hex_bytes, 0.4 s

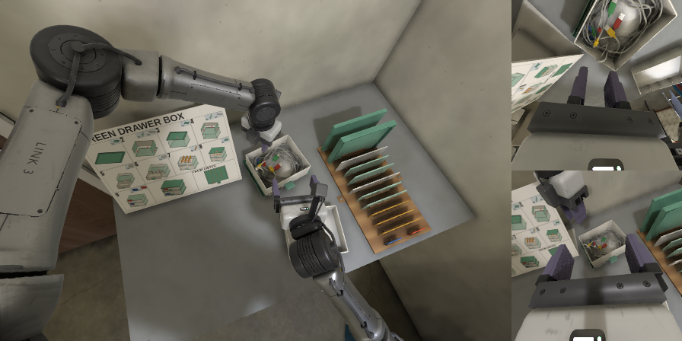R 94 535 201, -11 32 94, 99 0 11, 85. L 14 590 358, 0 100 0, 82 0 -57, 30. Base. Head 17 66. Camera 803, 0 91 41, 100 0 0

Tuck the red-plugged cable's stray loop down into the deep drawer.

8008008008008008001997C181F8837FD7FE48EAF2800800800800800
